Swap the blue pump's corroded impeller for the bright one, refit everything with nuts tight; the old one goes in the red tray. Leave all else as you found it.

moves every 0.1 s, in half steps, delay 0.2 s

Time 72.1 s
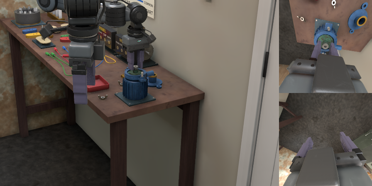C525 R468615496500600500491500400094e401516495 L498669671500600500595500530030e416608698

L500500500498610499500
L500500500500610500500
L500500500500610500500
L500500500499610502500
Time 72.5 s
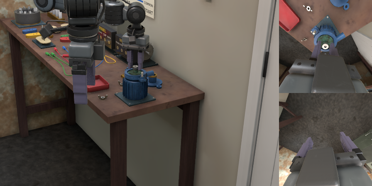C525 R468615496500600500491500400094e401516495 L498669671500600500591500458030e414608699

L500500500499608502500
L501500498500608500500
L500500497500608500500
L500500500500610500500
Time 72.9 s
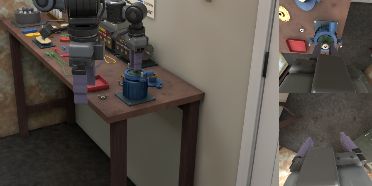C525 R468615496500600500491500400094e401516495 L498669671500600500528500404030e413608700

L500500500500610500500
L500500500500608500500
L500500500499608502500
L500500500499610502500e525496496
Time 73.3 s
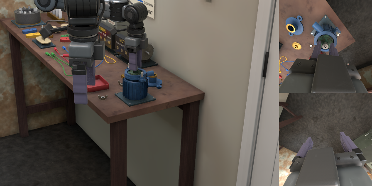C525 R468615496500600500491500400094e401516495 L498670671500600500446501416030e414608700

L500500500500610500500
L502500501500610500500
L500500500500608500500
L500500500500608500500
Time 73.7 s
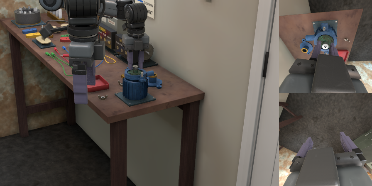C525 R468615496500600500491500400094e401516495 L498670671500600500401500485030e418607700

L500500500500610500500e523496499
L500500500500602500500e505498496
L498500499502562501500
L498500499502520501500
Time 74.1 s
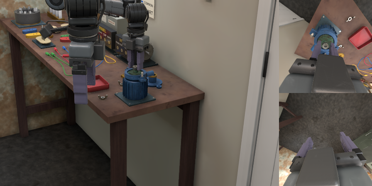C525 R468616496500600500491500400094e401516495 L499669671501600500423501563030e424607701

hold
hold
L498500499499500502470
hold
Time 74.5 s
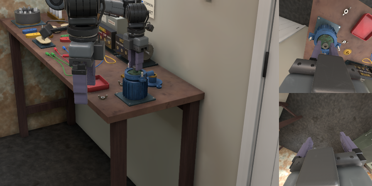C525 R468615496500600500491500400094e401516495 L498669671500600501435500576030e424606700

hold
hold
L502500501
hold
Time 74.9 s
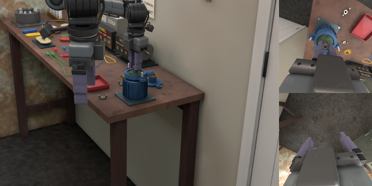C525 R468615496500600500491500400094e401516495 L498669671499600500435499576021e424606699

L502500501500492497500
L502500501500452497500
L502500501501410498500
L502500501501392498500
L502500501501390498500
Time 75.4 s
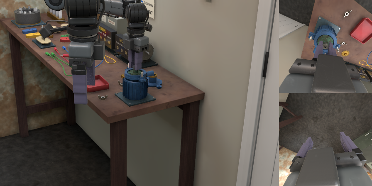C525 R468615496500600500491500400094e401516495 L498669671499600500424499565020e423607699

L502500501501390498500
L502500501501390498500
L500500503501390498500
L499500502501390498500
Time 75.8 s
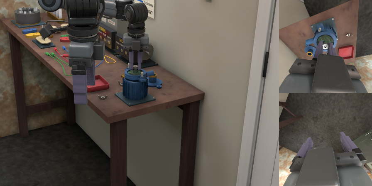C525 R468615496500600500491500400094e401516495 L498669671499600500403499476020e416608699

L499500502501392498500
L499500502501392498500
L499500502503390500500
L500500500502390501500
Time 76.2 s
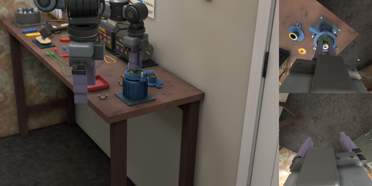C525 R468615496500600500491500400094e401516495 L499669671500600499453500412020e413608699

L500500500502392501500
L500500500502390501500
L498500499502390501500
L498498499502392501500
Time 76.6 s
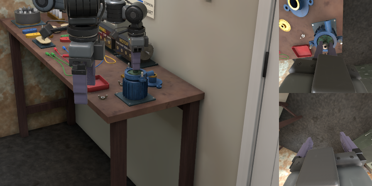C525 R468615496500600500491500400094e401516495 L499669671500600500525500403020e413608699

L498498499502392501500
L498498499500390500500
L500498497500390500500
L501496498499392502500
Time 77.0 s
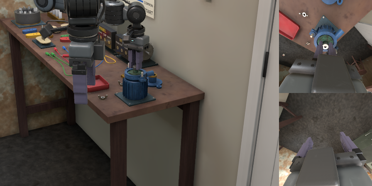C525 R468615496500600500491500400094e401516495 L498669671501600500594500465020e415608699

L501496498500390500500
L501496498500390500500
L501498498500392500500
L501498498500392500500
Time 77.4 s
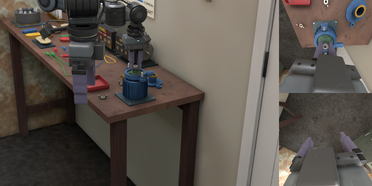C525 R468615496500600500491500400094e401516495 L498669671500600500593499538020e418608697

L501498498500390500500e513496492
L500498500500398500500e504498501
L500498500500438500500
hold
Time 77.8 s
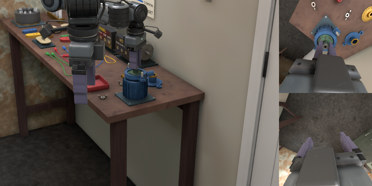C525 R468615496500600500491500400094e401516495 L498669671500600500532500595020e422606694

hold
L500482503e502502531
L497464508500504500500e504502560
L486466529500514500500
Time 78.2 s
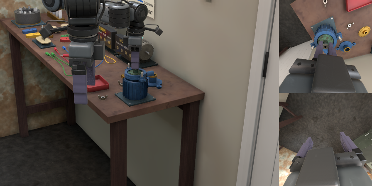C525 R468615496500600500491500400094e401516495 L498668671500600500506500600020e423606694

L471478551499524502500
L454498573499536502500
L449516587500544500500
L449542587500548500500
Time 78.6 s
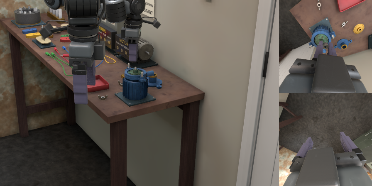C525 R468615496500600500491500400094e401516495 L495662677500600500516500599020e420607708

L457564580500550500500
L460582569501550498500
L463590565503548500500
L466594557503546500500
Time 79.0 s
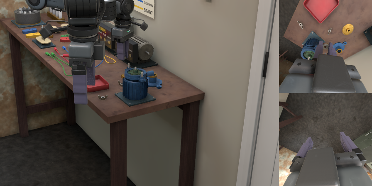C525 R468615496500600500491500400094e401516495 L483672698500600499554501584020e399608698

L471592551501542498500e490494453
L479580529500526500500e501498478
L491562513500512500500e508500496
L502542501e509500501
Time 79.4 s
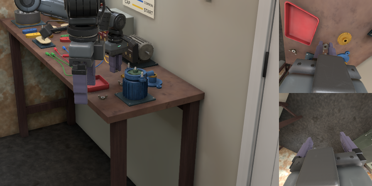C525 R468615496500600500491500400094e401516495 L477690709500600500577500564020e396607689

L500526500e507500500
L501512498e504500498
hold
hold
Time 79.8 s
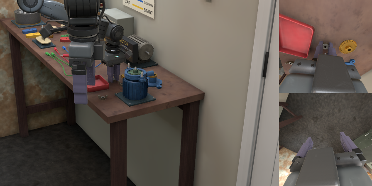C525 R468615496500600500491500400094e401516495 L475701711500600500580500560020e398607688

hold
L500500500500500500500
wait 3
L501500498500500500512
hold
L500500500
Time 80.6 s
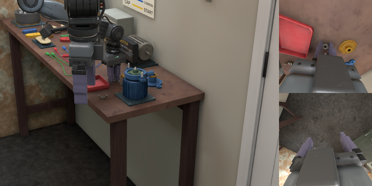C525 R468615496500600500491500400094e401516495 L476701711500600501580500560020e398607688

hold
hold
hold
L500490500
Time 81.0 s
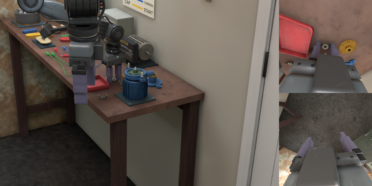C525 R468615496500600500491500400094e401516495 L476701711500600501580500560032e398607688

L500466497
L503440492500492500500
L511416481500474500500
L522404466500458500500
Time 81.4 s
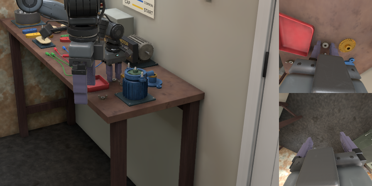C525 R468615496500600500491500400094e401516495 L476695710500600501579500561032e395607689

L527400456500448500500
L531406446499444502500
L538418434497440500500e558502594
L545436421500436500500e577498571
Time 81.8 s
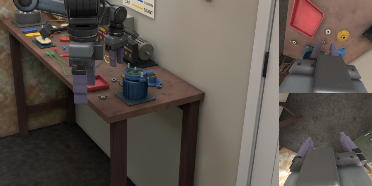C525 R468615496500600500491500400094e401516495 L480677704501600501560499580032e395608698

L547460411499436502500e592494530
L554480408499440502500e592494485
L552496412499448502500e579494456
L542512429500460500500
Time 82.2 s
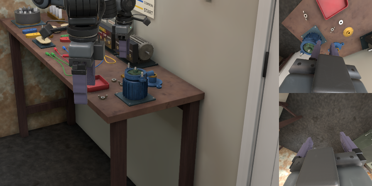C525 R468616496500600500491500400094e401516495 L490662684500600500511500599032e416607710

L526532457500476500500
L512546479500488500500
L502544494
L498530499
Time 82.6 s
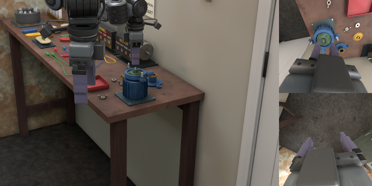C525 R468615496500600500491500400094e401516495 L498667671500600500485500599032e422606695

L499514502
hold
hold
L500502500
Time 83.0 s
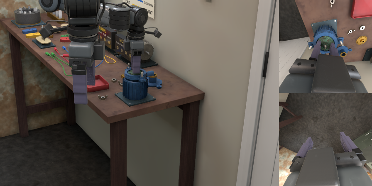C525 R468615496500600500491500400094e401516495 L498672671500600500484500599032e420606690

L500506500500500500468
hold
hold
hold
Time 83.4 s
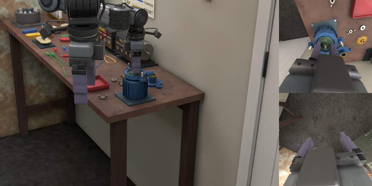C525 R468615496500600500491500400094e401516495 L498673671500600500484500599032e420606689

hold
hold
L500500500500508500500
L500496500500548500500
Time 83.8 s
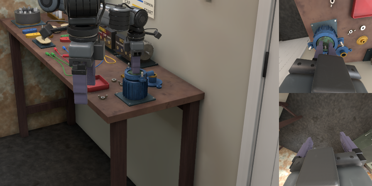C525 R468615496500600500491500400094e401516495 L498673671500600500484500599019e420606689

L500494500500592500500
L503492500498610499500
L503488500498614499500
L503486500500614500500
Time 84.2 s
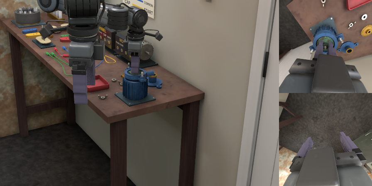C525 R468615496500600500491500400094e401516495 L498673671500600501521499598019e418607692

L503486500500606500500
L503486500500566500500
hold
hold
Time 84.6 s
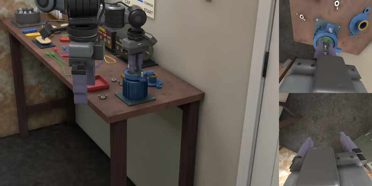C525 R468615496500600500491500400094e401516495 L498672671500600501587500549019e415608697

L503488500499548502500
L504486498499598502500
L503484500498614499500
L503484500498614499500
